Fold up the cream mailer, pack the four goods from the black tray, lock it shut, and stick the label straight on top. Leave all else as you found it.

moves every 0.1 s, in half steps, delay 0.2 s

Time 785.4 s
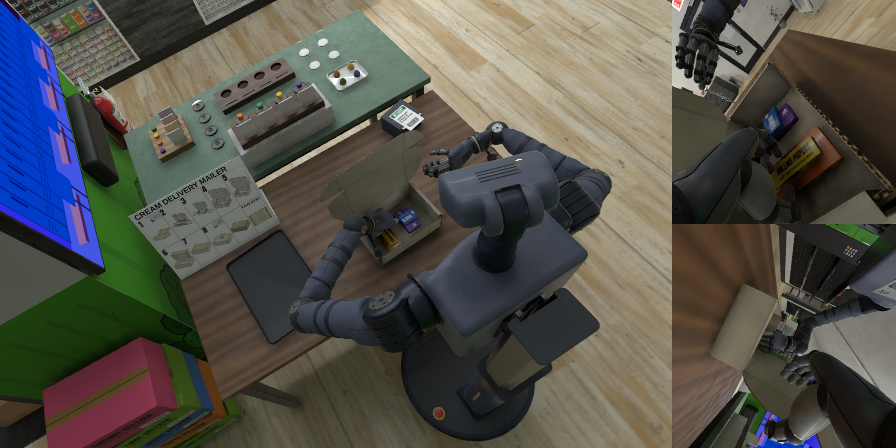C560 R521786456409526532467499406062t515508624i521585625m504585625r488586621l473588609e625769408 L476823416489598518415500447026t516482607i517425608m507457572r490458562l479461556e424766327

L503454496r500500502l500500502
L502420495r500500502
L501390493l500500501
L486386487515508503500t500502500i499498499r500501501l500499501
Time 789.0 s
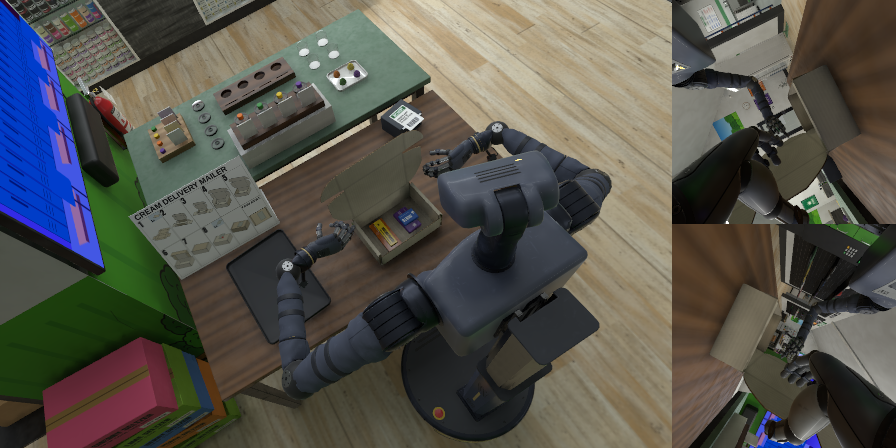C560 R521786456409526532467499406062t515508624i521585625m504585625r488586621l473588609e625769408 L440786404513526596401500514087t515509624i520396624m504418624r488431620l477447602e422764285

Ll501492496
hold
hold
hold
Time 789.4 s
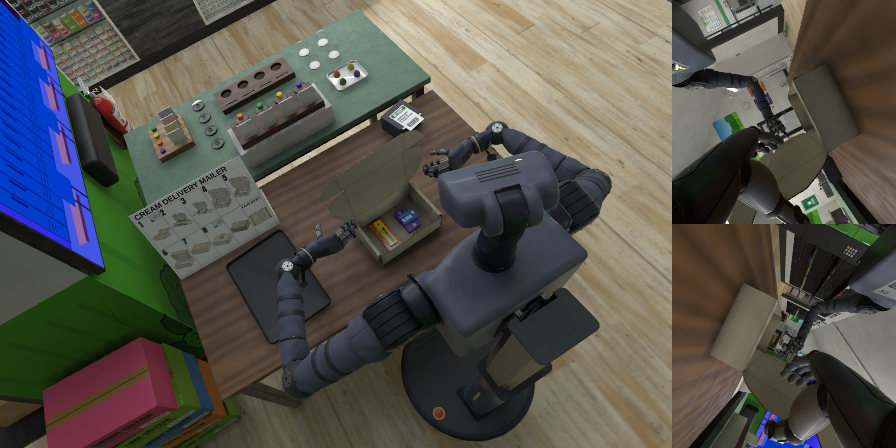C560 R521786456409526532467499406062t515508624i521585625m504585625r488586621l473588609e625769408 L440786404513526596401500514096t515511623i521395624m504394625r488394622l472398603e422764285

hold
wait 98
R492500497500498500500 L505500513t500496501i500503501m500502500r500501500l500501501e507514514
R480500497500496500500t500503500i500498500m500498500r500498500l500497500 L509500529t500484501i500514501m500511500r500510500l500507504e515528528
R458500502t501506500i500497500 L514500547t500483501i500515501m500513500r500511500l500508504e513528545
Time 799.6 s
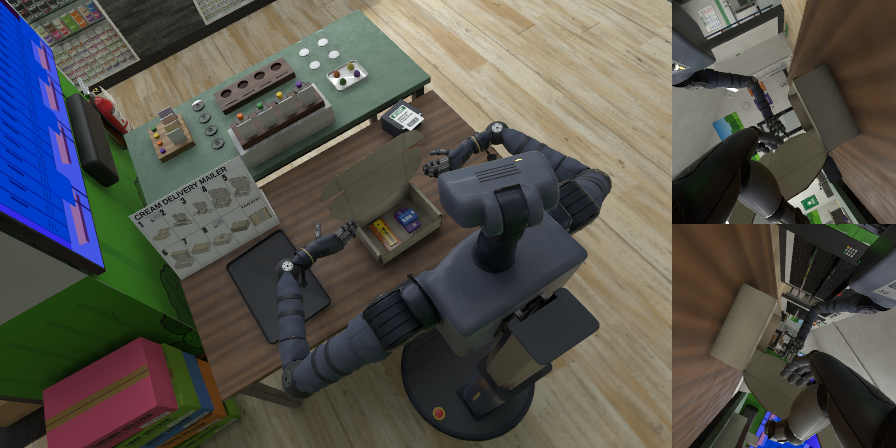C560 R520786456409526531468500405062t515508624i521585625m504585625r488586621l473588609e625769409 L441786405513526596401500514096t515511623i521395624m504394625r488394622l472396603e423765286

R439502505t500503500i500496500m500497500r500497500 L520502560498498501500t500486501i500511500m500513501r500511500l500508504
R430500496500510500500t500505500i500497500r500496500l500498500 L533500562498490501500t500493500i500511500m500512500r500511500l500509503
R434500483500520500500t501513498i500492499m500495499r500493500l500494500e484514495 L543500552500480500500t500490500i500511500m500512500r500511500l500508503
R460498476500528500500t500499500i500495500m500495500r500495500l500496500 L538498525500472500500t500489500i500511500m500512500r500511500l500510501
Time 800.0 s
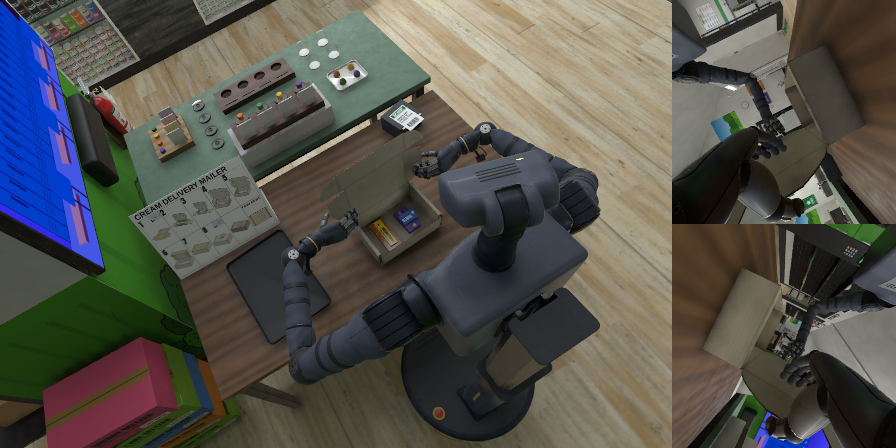C560 R510786456408526531468499405055t515512625i521582625m504583626r488583621l473585609e618771411 L444786415512526596401500512069t515494624i521411626m504409626r488407622l472405607e425770294

R487498475500534500500i500495500m500491500r500492500l500493500 L528498501500466500500t500497500i500499500m500499500
R497500477500536500500i500496501m500502501r500495500l500496500 L523500492500464500500t501487499i500502499m500499499
R495500478500536500500i500492500m500504500r500492500l500493500 L524502494500464500500t502475496i500508499m500502499l500501500
R494500480500532500500t500509500i500498500m500498500r500496500 L522502495500468500500t502469494i500513498m500506499
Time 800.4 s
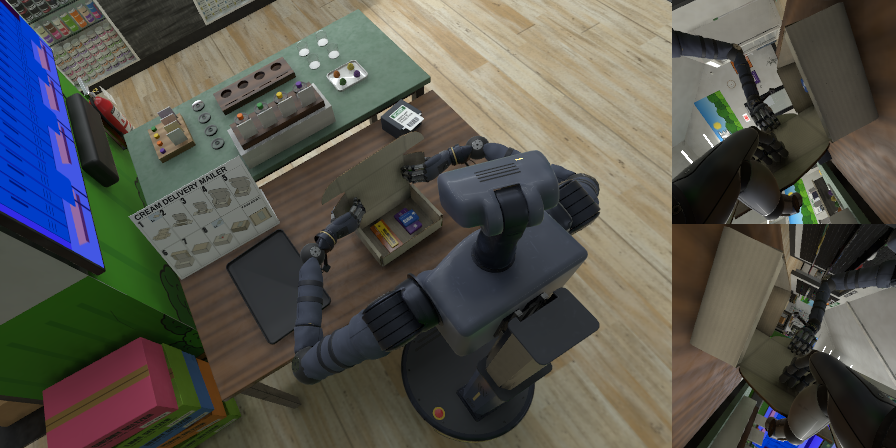C560 R503786453418526551448500415051t515510624i521575625m504575625r488575621l473577609e619773408 L449786420490527596400499490055t515489624i521420626m504418625r488419622l472417609e426771295

R496502484500528500500t501523497i500494498m500491498r500498500 L522498500502476499500
R494502485500524500500t502527496i500493498m500490498e508502489 L519498501504476498500t502482495i500513498m500512499r500509500l500509500
R492498484501524502500t502525495i499491498m500493498e488536461 L516498501502474499500t501487496m500511499r500512500l500512500
R492496484499528503500t502518495i499493498m500495499e467568429 L515500499500470500500t501488496i500508498m500509499
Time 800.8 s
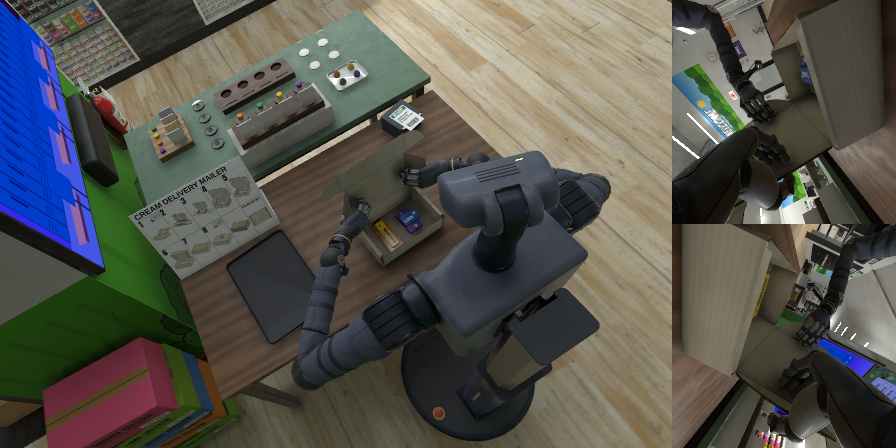C560 R503787451432526568430501429033t515522623i521568624m504572624r488570621l473572609e625771406 L453786419470526592405499469021t516463620i521433624m504423624r488420622l472418609e426771291

R492498484499530503500i500493499m500493500r500499500l500498500e446584402 L513500500500468500500t501490496
R493500486500534500500t502520493i500492498m501492499r500493500l500493500e426586381 L513500500500464500500t501488495
R493500488500536500500t501512497i500496500m501495500l500493500e415572377 L512500501500464500500t502482492i499507499m500506499r500505500l500503500
R494500489500534500500t501515495i500496499m500497499r500495500 L509500500499466498500m500506499r500507500l500506500
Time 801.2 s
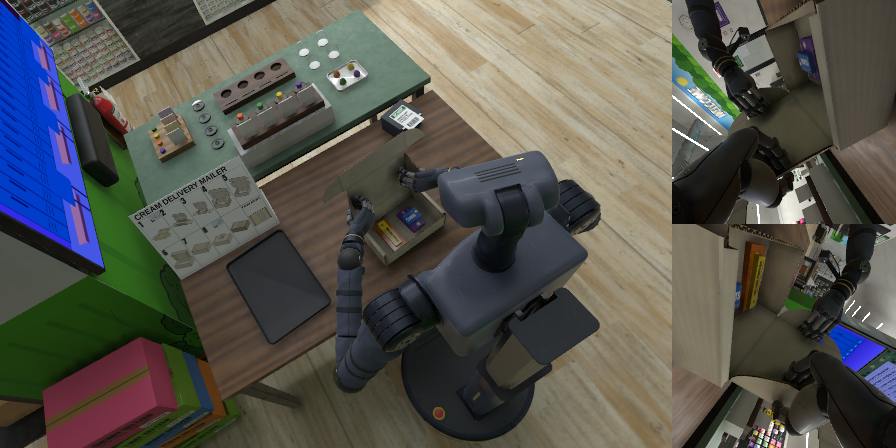C560 R501786449449525582415500448010t516534621i521557622m504563623r488568621l473569610e614787387 L455786419448525581416500446008t517461620i521442621m504434623r488431622l472429609e458791292

R494500489499530498500t500508497i500501500m499500500 L511500499499470498500t502482493i500507499m500506500r500507500l500507500e607520518
R496502488497526499500t501512495i500499499m500499499e438522424 L511502499500474500500t502482492i500508497m500504499r500505500l501506500e583510515
R496500488498520501500t501513495i500498500e460510451 L511502499500480500500t502481492i500510497m500504500l501505500e563504512
R498500492500510500500t502519492i500491498m500492499r500494500l500494500 Lt502480491i499511496m500504500r499502501e533502507
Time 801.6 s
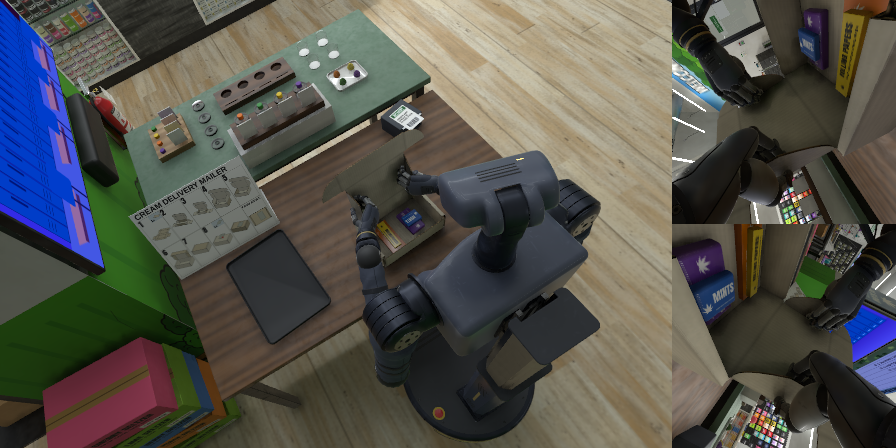C560 R501786448467526591406500466004t516538621i520554621m504560623r488563621l473565609e601795370 L456786419433526569428500430000t517457620i521444623m504440623r488438622l472436609e477796295

R508500498500500500500t501515494i500494499m500494500l500495500 L499500494t501489496i500506498m500501500r500500501l500501500e489498492
R523500506500492500500t500502500i500504502m500504502r500503501l499503500 L484500482500508500500t500499499i500500499m500499499r500499500l500498500e440492473
R529500512500486500500t499489503i500512502m500510502r500509500l500508500 L475500479500514500500t500500499e413486464
R518500513500482500500t499476503i500521502m500521502r500518500l500514500 L477500487498518501500t500500499i500500499m500499499r500498499l500497500e405482473
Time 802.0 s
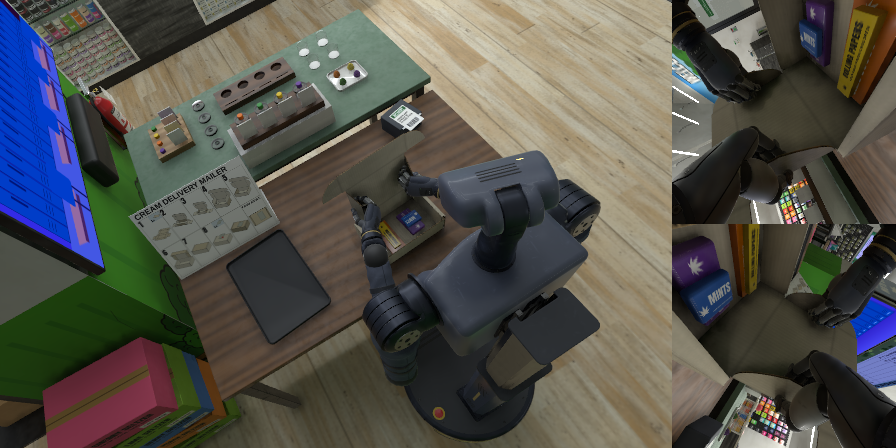C560 R503786447471526592405499470001t516540621i521555623m504557623r488559622l472561610e601795367 L455786417430525567431500428001t516458621i521443623m504441623r488439622l473439609e479796294

R508502511500484500500t499474503i500521501m500517501l500512500 L485502497498518501500t500501499i500499500m500499500r500497499l500496500e419482484
Rt500483501i500513500r500510500l500511499 Lt500502499i500498500m500497500r500496500l500495500e458488493
Rt500495500i500504500m500503500 Lt500516502i500486502m500487502r500490500l500486500
R502500499500498500500t500501500i500499500m500499500 Lt500525503i500479502m500485502r500489500
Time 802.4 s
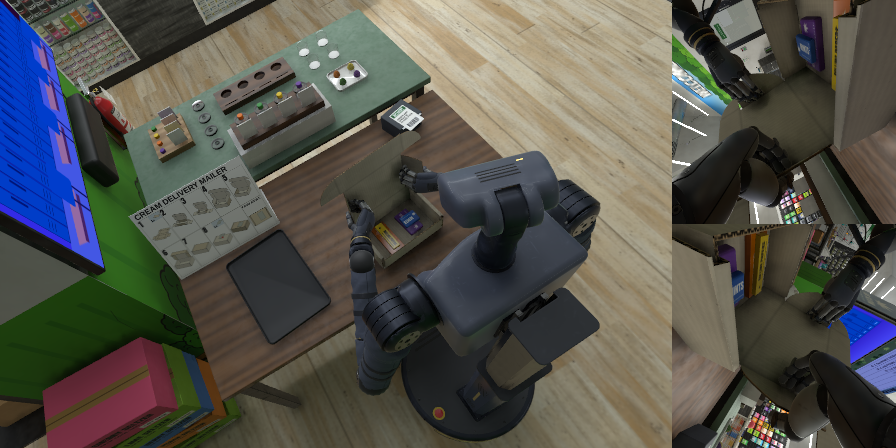C560 R506786449461526589408499460046t515517624i521577625m504578625r488576622l472576610e611791377 L452786416438526574424499436005t516460621i521441623m504439622r488437621l473435609e465793290

R502500499 Lt499527503i500485502m500488502r500489500l500490500
Lt499513501r500491500
Lt499501500m500496501r500496500
Lt500496500
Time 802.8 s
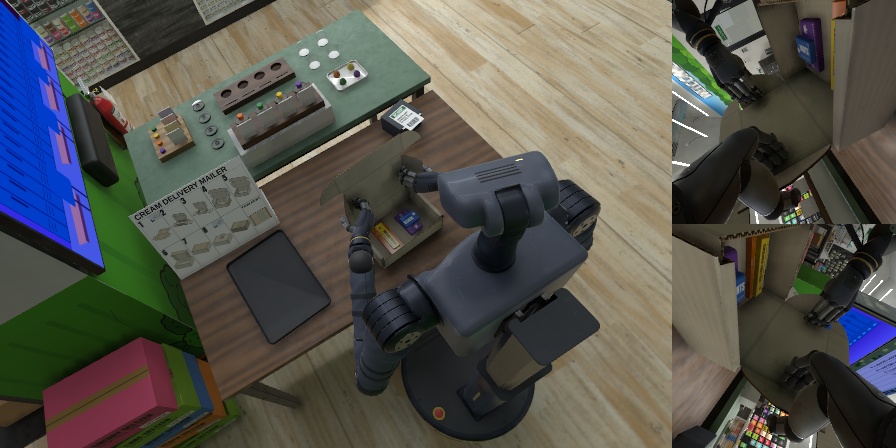C560 R506786449460526588409499459048t515515624i521578625m504578625r488579622l472580609e612790379 L452786416438526574424500436048t515487624i521422625m504425624r488424621l472421609e464793290

Lm499497501
R501500502500496500500t500498500i500503500m500503500r500502500l500503500 L498500501500504500500t500501501i500497500m499494501r500498500l500497500
R504500507500486500500 L494500501500514500500t500502501
R505500509500480500500t500495500i500505500m500505500r500504500l501502500 L491500500500520500500t500505500i500495500m500493500r500495500l500495500
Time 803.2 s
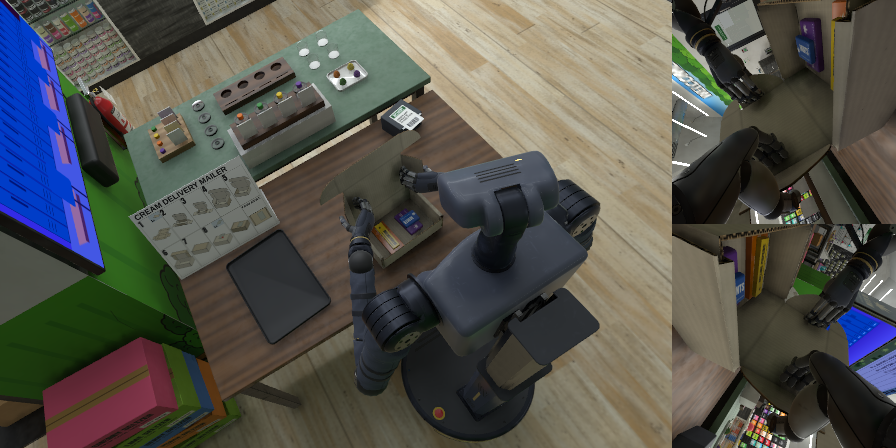C560 R505786449460526588409499459047t515516624i521578625m504578625r488579622l472580609e612790378 L452786416438526574423500436048t515485624i521422626m504422625r488421621l472420610e464793290

R505500509500480500500m500503500l501502500 L490500498500520500500t500503500m500496500
R508500503500484500500t500494500i500505500m500505500r500506500l501503501 L495500494499518498500t500506500i500495500m501495500r500494500l501497500
R512500493500488500500m500504500 L500500487499512498500t500504500m501498500l501498500
R530496471488488495500t500494500i500506500m500506500r500506500l500504500 L513496461489510492500t500506500i500494500m500496500r500494500l501497500
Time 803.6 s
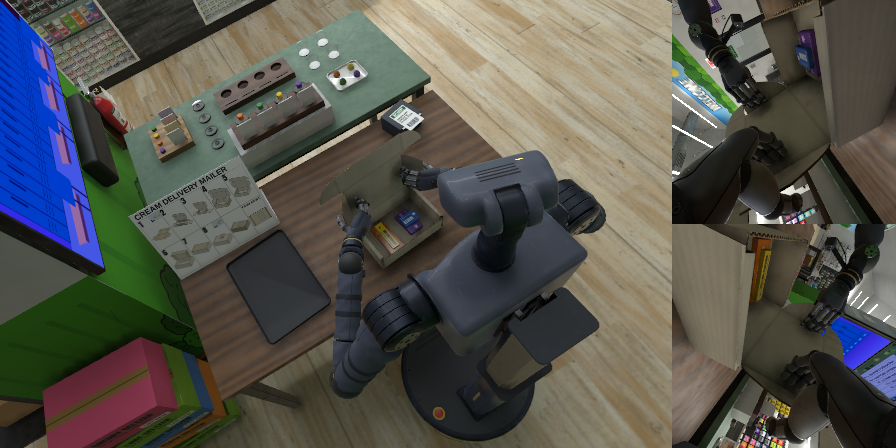C560 R506786450448526581416499446059t515510624i521584625m504584625r487584622l473585609e624779394 L451786416450526583414500448060t515490625i521416626m504414626r488416621l472414610e444784287

R563490435464488483500e571436510 L532490415469512476500e456448446
R574486427449486477500t500496500i500504500m500504500r500504500l500504499e579408526 L534486401459514465500t500504500i500496500r500496500l499495499e439428444
R554486456450484486500l499504499 L516486431466516461500r500498500e422414469
R534490491452484494500e533416550 L494488467474516459500e413402494
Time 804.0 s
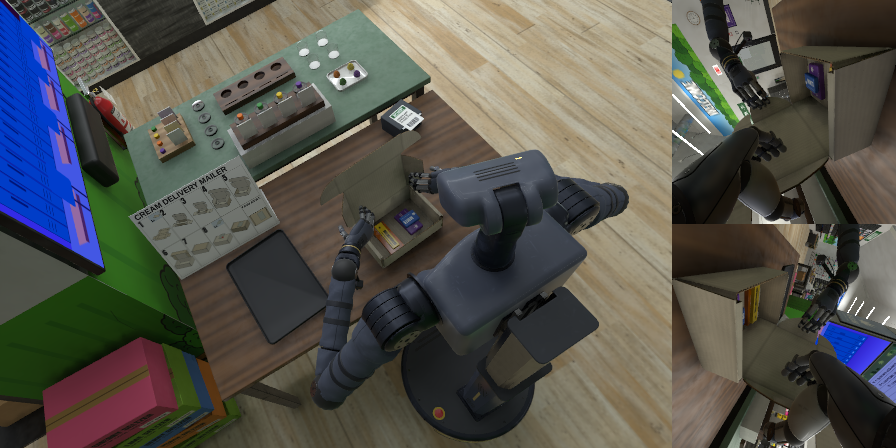C560 R515786441444544571420496440070t515505624i521589625m504589625r487589622l473589609e633771397 L456785403461544581411503455070t515495625i521411626m504410626r487410622l473411609e438777280

R525492509452486496500e512462523 L482492482476514458500e426406501
R523488510452486498500e493508499 L477490483475514457500e462444500
R523484510448484500500e478530498 L477486483476514454500e500502504
R524484515445484502500 L477484487477516449500e522544516
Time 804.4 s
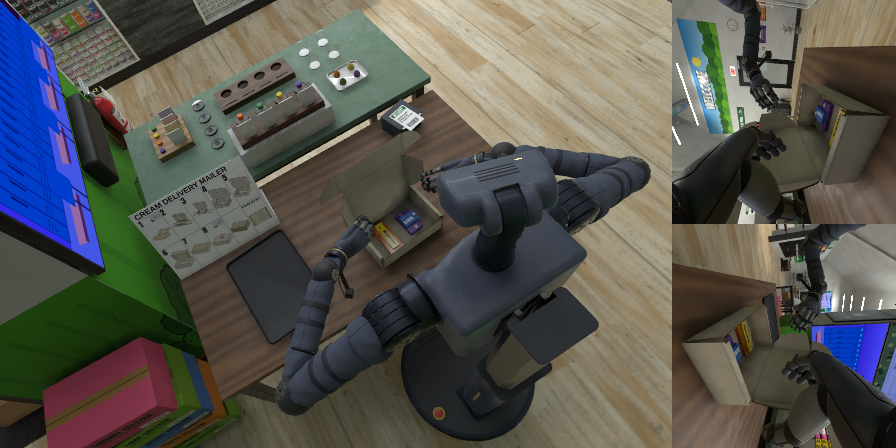C560 R523784437441568544427478436073t515503624i521591625m504591625r487591622l472593608e642754405 L455784395486568572410522462072t515497625i521409626m504410626r487409622l472409609e421757276

R519486524440484502500 L473486492475516443500t500501500i500499500r500501500e518544529
R516488535424488497500e450528533 L462486500465512433500t500496500i500501500m500501499
R514486544409496491500t500501500i500499500r500499500l500499500 L454484506453504423500t500499500m500501500l500499500
R508486550405506482500m500499500 L452486516441494423500t500496500m500501500r500501500
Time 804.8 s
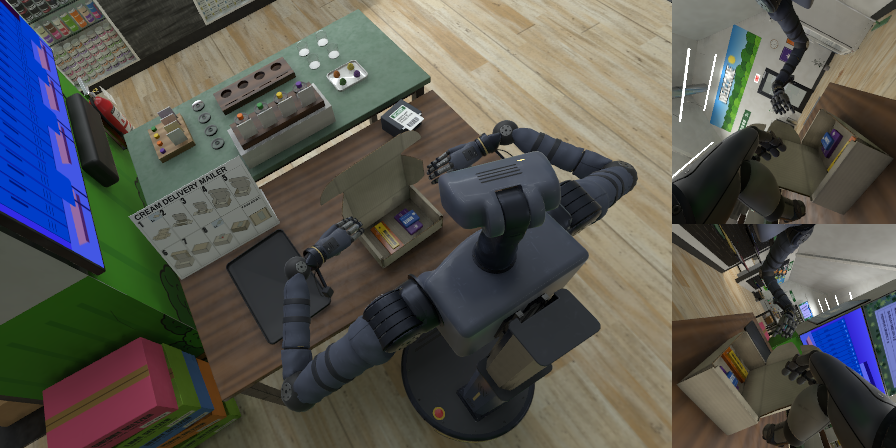C560 R529781440438578496435445448073t515503624i521591625m504591625r487591622l472593608e633761409 L450781391530578554424554464072t515497625i521409626m504410625r487409622l472409609e423763281

R500488552406516472500t500502500i500498500m500497500r500498500l500499500 L454488524432484427500t500499500i500501500m500501500r500502500l500501500
R491490552411524461500t500505500i500497500m500499500 L457490530426474437500t500496500i500502500m500502500
R485492553417530453500t500503500m500498500r500498500l500501500e476472540 L460492535424470445500t500499500i500501500r500502500e474472532
R481494555420532452500t500504500i500497500r500498500 L458492540421468449500t500497500i500501500
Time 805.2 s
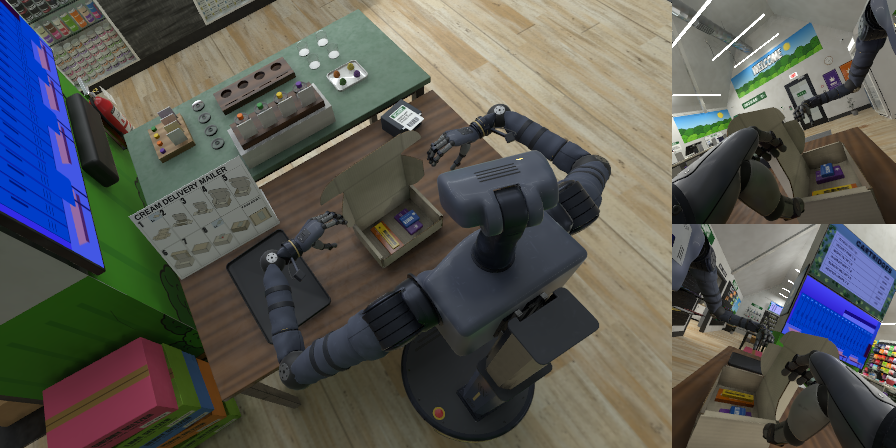C560 R530778449447570452423437493070t515505624i521589625m504589625r487590622l473588610e625762416 L442778394566571526459563433068t515494625i521411626m504411625r488411622l472410609e420764291

R480494556418532453500t500501500i500499500m500498500r500498500 L460494544421468449500t500492500i500504500m500503500r500502500l500501501
R471496556415524463500t500499500 L464498551430474440500t500500499i501500500m500501500r500501500
R460500553413516480500i500501500l500501500 L469500557446482431500t500499500i500501500m500501500
R457502538431506507500 L484502556475496436500t500502500
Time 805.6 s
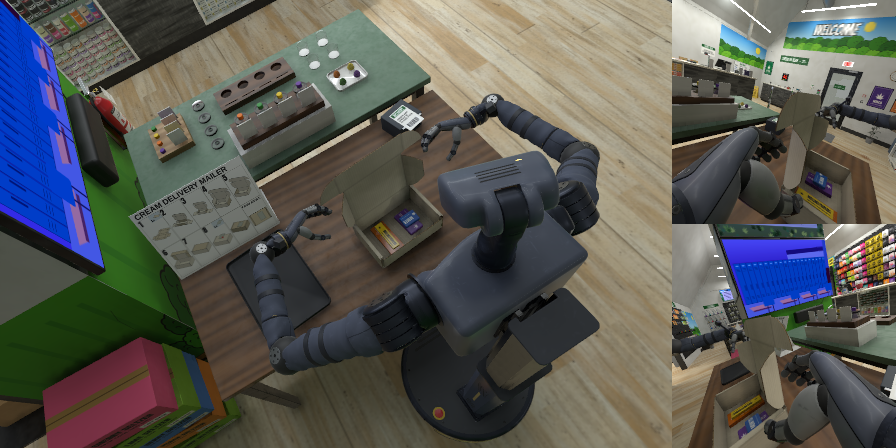C560 R526776460455548425411479540064t515508624i521586625m504587625r488587622l473589609e618757424 L434775402587548508497521402060t515488625i521414626m504414625r488413622l472410609e415758299

R459504521456496528500 L497502547504504448500t500502500m500499500
R477502508479496525500 L504502525513504468500t500504500l500499500
R493498499494498510500 L504500507
R501498497 Li500499500
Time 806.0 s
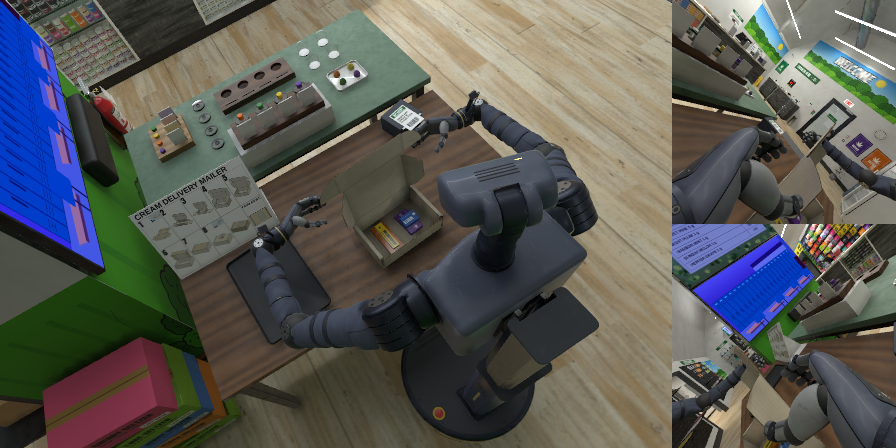C560 R517775466453506412412493547065t515507624i521587625m504587625r487587622l473589609e599761429 L432774413600507504504507400062t515491624i521413626m504414625r488413622l472411609e420764316

hold
hold
hold
hold
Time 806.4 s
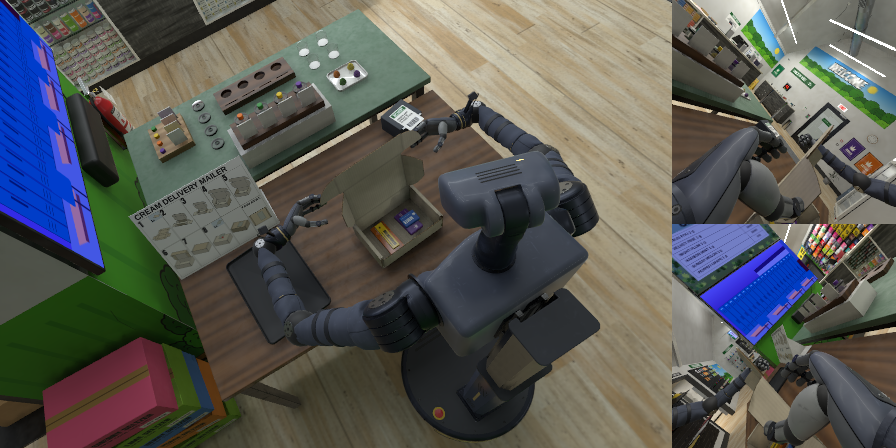C560 R516774466453505412412491547065t515507624i521587625m504587625r487587622l473589609e596762429 L432774413600505504504509400066t515493624i521413626m504413625r488413622l472411609e421766318

R459496474496488497500t500501500i500499500r500496500l500496500e475494509 L541496513495508498500t500495500i500504500m500505500r500505500l500503500e501498506
R421494449493476495500t500508500i500495500m500498500r500494500l500494500 L577494525492512497500l500503500e506504515
R426494449495484496500t500503500i500496500m500497500r500498500l499500499 L573496527i500504500m500505500r500505500l500502500e510510511
R452498460t500505500i500494500m500495500r500497500l499501499 L554500521497498499500t500496500i500504500m500503500r500503500l499498499
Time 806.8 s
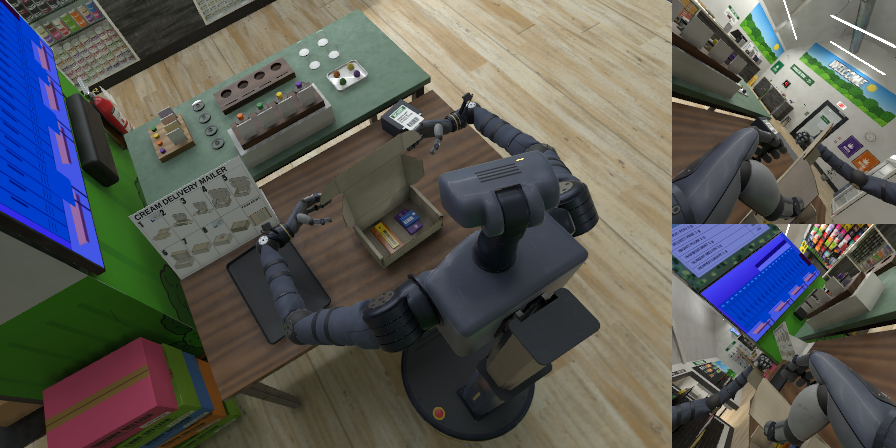C560 R511774462458503409409493541065t515507624i521587625m504587625r488585622l473585610e594762430 L438773415600504500500506400061t515491624i521415626m504416625r488416622l473414610e421766319

R472498465500506500500m500495500l499499499 L543498513499494498500i500501500m500501500l499500498
R481496469500510500500t500506500i500497500m500499500r500495500l500494500 L539496506500492500500t501488499i500505499m500503499r500503500l499503498
R486498473500514500500t501517498i500492499m500496499 L532496506500488500500t502478497i500511499m500507499r500503500
R486500478501516502500t501520497i500490499m500495499 L527500504502484499500t502475495i500513498m500508498
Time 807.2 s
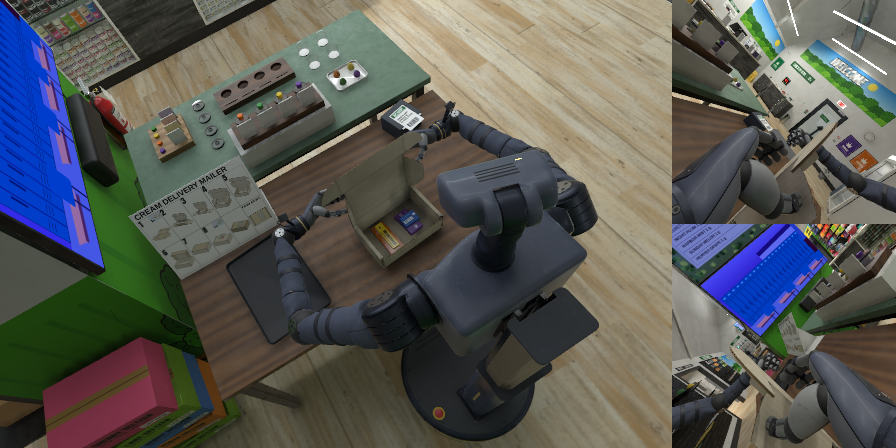C560 R500773453459503409409495540052t515513624i521580625m504582625r488580622l472582609e593765428 L451773420600503502502504400051t515486624i521419625m504420625r488420622l473419610e424769318

R492506481505510504500t502524494i500487498m500492498 L520506499505488502500t500505501i500500501m500500501
R503510480511504508500t500492501i500504501m500498501 L519510488511496508500t499514502m500497501
R516516471522502516500t499485502 L523516474524498515500t498516502i500495501m500497501
R524520460533502523500t498482502i500508501m500502501 L528520463534500523500t499510500i500498500
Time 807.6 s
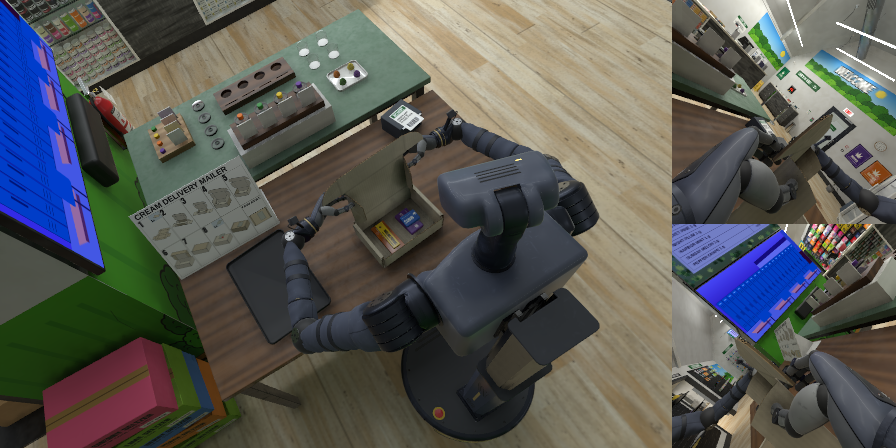C560 R499774449453504412412492547028t516530622i521570624m504575624r488578622l472580609e597768424 L454774420599504510510507401036t516476624i521426625m504425625r488422622l472421609e425771314

R529524453542500528500t498490501i500502500 L532522454542500528500e522522459
R534528448547500529500 L534526448547500529500i500501500e525524457
R533532451545500530500t499500500r500497500l500497500 L533534451545502530500t500495500i500503500m500501500r500506500l500506500
R530536455543500530500t501511499i500497500m500498500r500494500l500495500 L531538456543502530500t500489499i500505499m500502499
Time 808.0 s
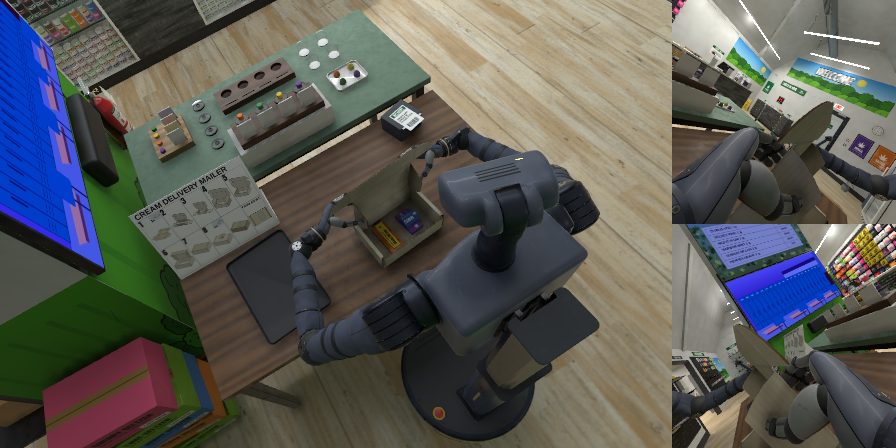C560 R504779441450519415416464542052t515511625i521579625m504577625r488578622l472580609e603773418 L460779411597519514506535407052t515489624i521421626m504423625r488422622l472421609e429775307

R526542459539498527500t501512499e515520465 L529542460541500526500i500505499l500504500
R522544464534498523500i500496500e512516471 L524544465536500522500i500506499
R511528478521500514500i500494499m500497499r500498500l500498500 L514528479521500514500i500506499m500502500r500501500l500501500
R503510492507500505500t500505499l500498500 L505510493t501495500i500505500r500502500
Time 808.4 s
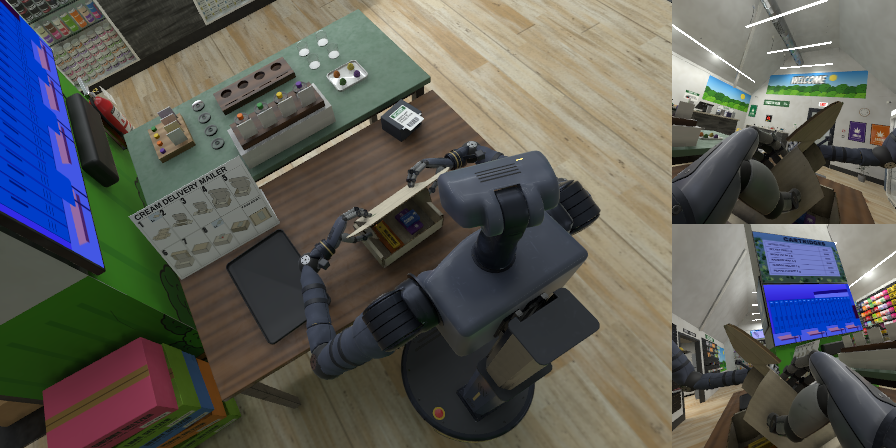C560 R511789431444535425428435524044t515518624i521577625m504576625r488573622l472575609e608779408 L467789401591535523494565425044t515483624i521423625m504424624r488428622l472426609e438782298

Rt500505500i500496500m500497500l500498500 Lr500501500l500501500
Rr500498499l500498500 L501500502500502500500t502495500m500502500r500501500l500502500
R500500500 Lt501496500
Rm500498500r500499500l500498500 Lt501498500i500502500
